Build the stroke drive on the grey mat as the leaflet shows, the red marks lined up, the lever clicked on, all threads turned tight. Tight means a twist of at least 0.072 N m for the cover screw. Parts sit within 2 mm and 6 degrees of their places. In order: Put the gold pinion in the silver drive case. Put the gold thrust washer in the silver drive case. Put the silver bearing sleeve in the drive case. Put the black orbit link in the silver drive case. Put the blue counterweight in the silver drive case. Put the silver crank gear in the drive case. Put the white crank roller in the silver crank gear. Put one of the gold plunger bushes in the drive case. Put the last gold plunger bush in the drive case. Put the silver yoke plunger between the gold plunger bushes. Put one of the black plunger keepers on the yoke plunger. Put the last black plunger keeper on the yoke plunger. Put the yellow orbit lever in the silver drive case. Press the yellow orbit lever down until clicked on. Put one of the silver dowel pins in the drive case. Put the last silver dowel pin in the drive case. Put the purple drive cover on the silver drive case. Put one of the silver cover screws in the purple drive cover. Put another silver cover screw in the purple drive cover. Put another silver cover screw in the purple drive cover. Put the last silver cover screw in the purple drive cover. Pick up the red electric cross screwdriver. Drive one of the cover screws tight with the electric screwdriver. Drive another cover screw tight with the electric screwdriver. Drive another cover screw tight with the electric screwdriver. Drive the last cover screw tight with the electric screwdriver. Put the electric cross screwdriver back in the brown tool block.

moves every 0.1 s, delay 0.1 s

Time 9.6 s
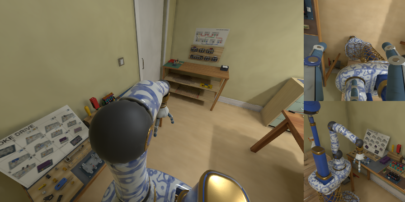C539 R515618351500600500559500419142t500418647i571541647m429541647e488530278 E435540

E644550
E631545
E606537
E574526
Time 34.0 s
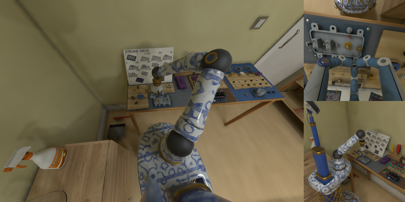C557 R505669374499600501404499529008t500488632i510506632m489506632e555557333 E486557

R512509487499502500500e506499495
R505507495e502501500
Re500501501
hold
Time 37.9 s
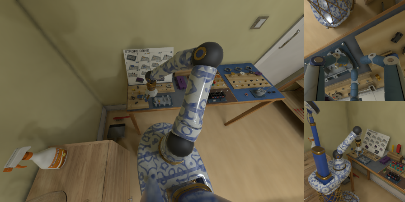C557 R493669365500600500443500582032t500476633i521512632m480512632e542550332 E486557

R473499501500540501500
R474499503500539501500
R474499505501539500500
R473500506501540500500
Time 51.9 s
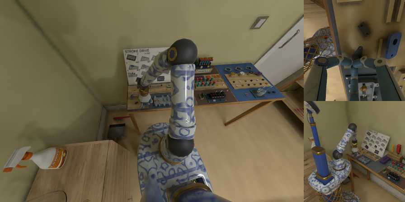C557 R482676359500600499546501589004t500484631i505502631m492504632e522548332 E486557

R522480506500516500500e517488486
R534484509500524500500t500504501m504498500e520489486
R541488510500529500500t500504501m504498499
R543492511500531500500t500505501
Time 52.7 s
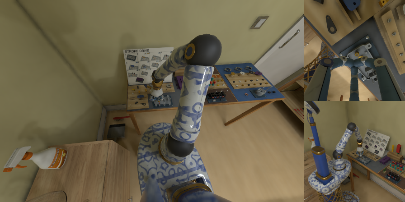C557 R503667365499600500585501553000t500492634i506503634m493504635e533541323 E486557

R496498499500498500500t500500498i497498497m504498497
R488495497500493500500t500494499i505503498m496503498
R478497495500486500500t500487500i513508499m488507499
R469505494500478499500t500486501i514509500m486508499
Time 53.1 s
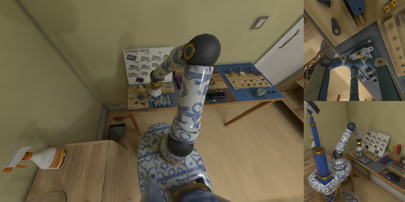C557 R500666364499600500581501559003t500488632i507504632m492504633e532540322 E486557

R464510493500474499500t500490500
R465512492500475500500
R473513493500481500500
R482514496500489500500
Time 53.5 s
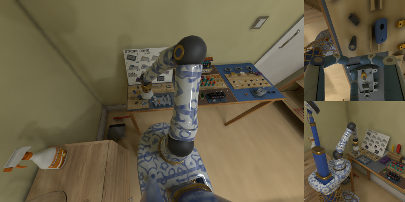C557 R487670361500600500557500582030t500476633i520511633m480511633e526544327 E486557

R491510499500495501500
R497504500
hold
hold
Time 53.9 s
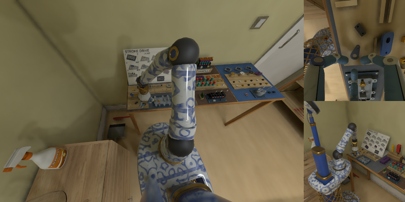C557 R481674360499600500548501588032t500476632i520512633m479512633e522547331 E486557

R501501500
R501506500500499500500e501504505
R500511500e499507508
R500512500500499499500e497507507
R500509500e496506505
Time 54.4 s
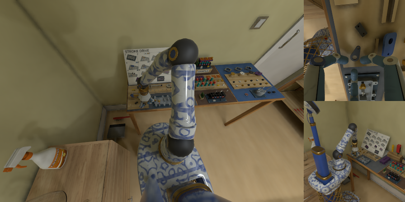C557 R482677360499600500547501588032t500476632i520512633m479512633e522548332 E486557

R501506500500500500500
hold
R500501500
Rt500504500i497498500m503499500
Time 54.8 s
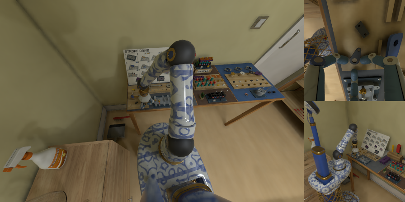C557 R482679360500600499547501589032t500476632i520512633m479512633e521550334 E486557

R500500500t500506500i496497500m504498500
Ri496497500m504498500
Rt500499500i499500500m504497500
Ri500500499m504497500
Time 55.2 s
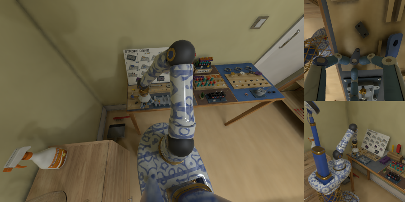C557 R482679361500600500547500589026t500480633i518511633m482510633e521550334 E486557

Rm504497500
Rm505498500
Rm505498500
Rm505498500
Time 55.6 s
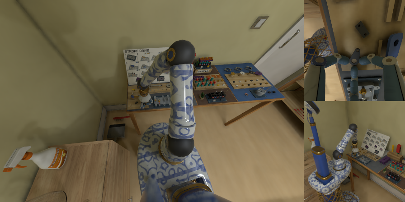C557 R482679360500600500547500588022t500478633i518511632m488507633e521550334 E486557

Rm504497500
Rm504497500
Rm504497500
Rm504498500
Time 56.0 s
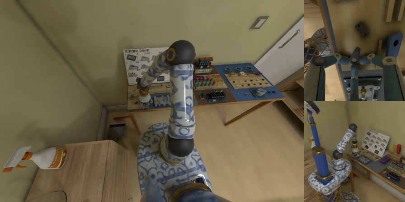C557 R482679360500600499547500588019t500478633i518511632m492504633e521550334 E486557

Rt500503499i498498499m502499498
Rt500505498i495497498m503498497
Rt500505498
Rt500505498
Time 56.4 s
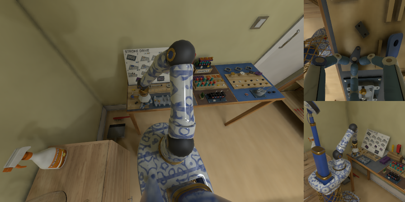C557 R482679360500600499547500589016t500479633i518511632m495503632e521550334 E486557

Rt500503499i498496499m501500500
Rm500501500
hold
hold
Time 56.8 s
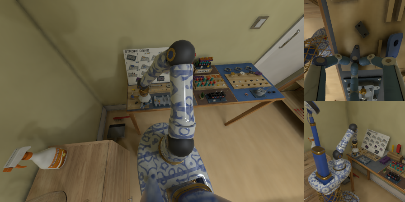C557 R482679361500600500547500588014t500480633i517512633m497502631e521550334 E486557

Rt500501499i499498499
Rt500500499i499500500
Rt500499500i501501500m499500500
Rt500498500i502501500m498501500
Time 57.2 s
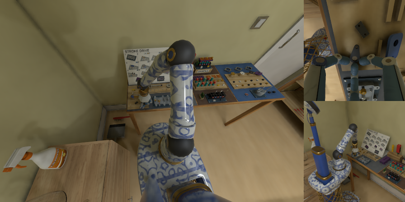C557 R482679361500600500547500588014t500480632i517512633m496503630e521550334 E486557

Rt500497500i503502500m497501500
Rt500496500i503502500m497502500
Rt500494500i507503500m490506501
Rt500497500i508503500m486508502
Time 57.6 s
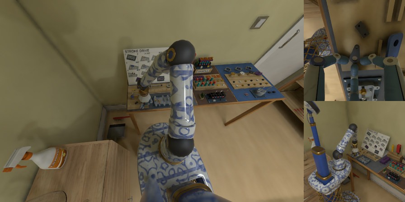C557 R482679360500600500547500588020t500477632i519513632m494504630e521550334 E486557

Rt500499500i506501500m487507502
Rt500495500i499498500
Rt500498500
hold
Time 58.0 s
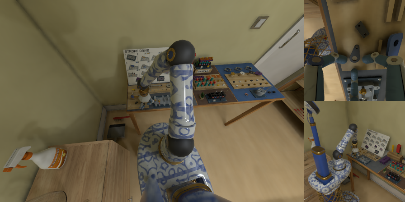C557 R482679360500600500547500588037t500472632i524514632m480511632e521550334 E486557

hold
Rt500501500
Rt500503500
Ri499499500m501499500
Rt500505499i496498498m504498498
Rt500501500i499500500m501500500
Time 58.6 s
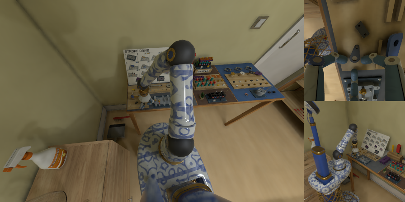C557 R482679360500600499547500588034t500474632i521512632m480511632e521550334 E486557

R499499500500497500500t500501501i500500501m498501501
R497498501500490500500t500500501
R496498501500486500500
R496501501500485500500
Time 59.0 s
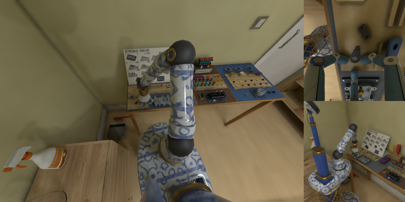C557 R481679361500600500540500592032t500475633i521512632m480512633e522550334 E486557

R497502501500488500500
hold
hold
Rm500501500
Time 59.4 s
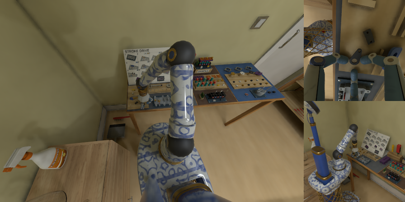C557 R480679361500600500525500597033t500476633i521512633m479512633e522551335 E486557

Rt500506500i495497500m505497500
Rt500512500i490494500m510495500
Rt500512500i490494500m511494500
Rt500499499i499499499m500500499
Rt500500496i496496495m500500497
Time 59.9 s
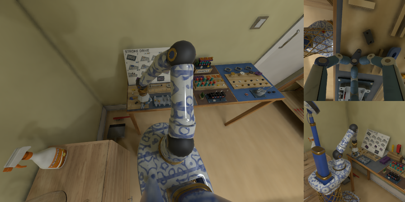C557 R480679361500600500525500597021t500481635i517512635m487507633e522551335 E486557

Rt500501495i496495494
Rt500505497i494495496m503498498
hold
Rt500505499i496494498
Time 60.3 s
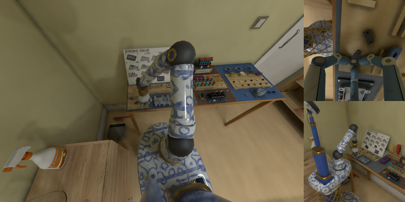C557 R480679361500600500525500597022t500479632i516511632m486508630e522551335 E486557

hold
hold
R500498500
R501494500
R503488500500502500500
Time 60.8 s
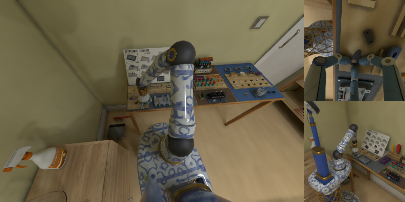C557 R480679361500600500525500597020t500480633i516512633m489506630e522551335 E486557

R507483501500506500500i495493496
R519479504500515500500
R531479507500525500500
R541485509500532500500e520487484
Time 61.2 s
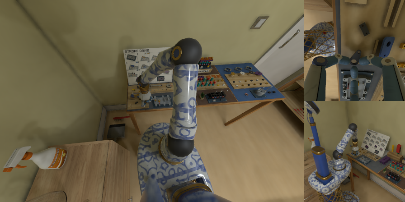C557 R484672362500600500536500593020t500480633i516512633m489506630e526546330 E486557

R546491510499536500500
R547496510499534500500
R543500509500528499500
R529509506500517499500
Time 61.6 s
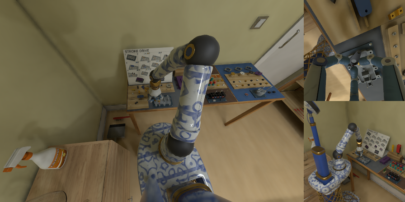C557 R503667366499600499577501564020t500480633i516512633m489506630e534542324 E486557

R513516503
R504512501500501500500
Ri496492496
hold
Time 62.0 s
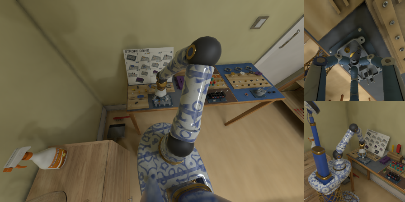C557 R511672368500600499586501551020t500480633i516512633m489506630e536544326 E486557

hold
R499501501498501497500
R499503502497501495500
R499503502498501497500
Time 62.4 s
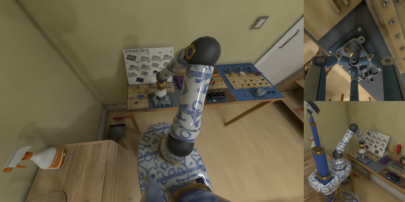C557 R511672368501600498586500550020t500479634i517511633m489506630e535544327 E486557

R501503500
R501503499
R499503500
R499504500
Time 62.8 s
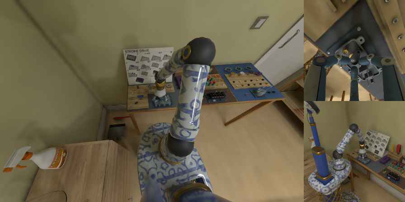C557 R511674369504600496587499550020t500479634i517511633m489506630e533546329 E486557

R500505500
hold
hold
hold
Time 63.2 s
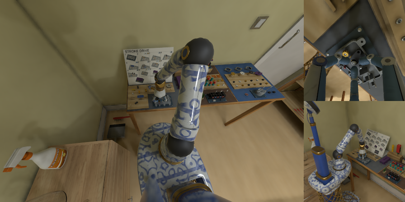C557 R511676368504600496587499550020t500479634i517511633m489506630e533547330 E486557

hold
hold
hold
hold
hold
hold
hold
hold
hold
hold
hold
R500500500
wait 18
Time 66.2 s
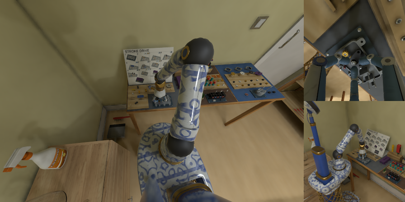C557 R511676368504600496587499550020t500479634i517511633m489506630e533547330 E486557

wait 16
Ri497493496
hold
hold
hold
hold
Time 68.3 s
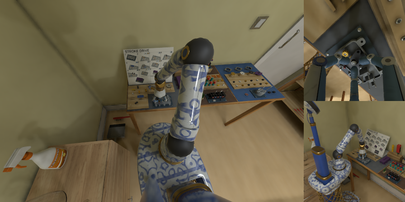C557 R511676368504600496587499550020t500479634i517511633m489506630e533546330 E486557

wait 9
R501499499498503499500
R501498499497506499500
R501500499498505499500
hold
